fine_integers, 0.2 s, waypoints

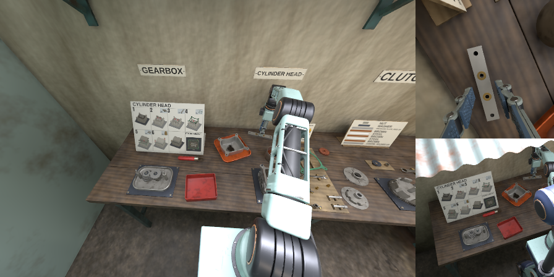R 692 -183 51, 0 0 -100, -97 23 0, 42. Base. Camera 0 139 686, 69 4 -73, 5 -100 0
69159,-18278,5076,-19400,24628,3,4171,0,0,0

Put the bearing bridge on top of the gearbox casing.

69259,-18273,4676,-19324,24752,-109,4171,-19,20,-1
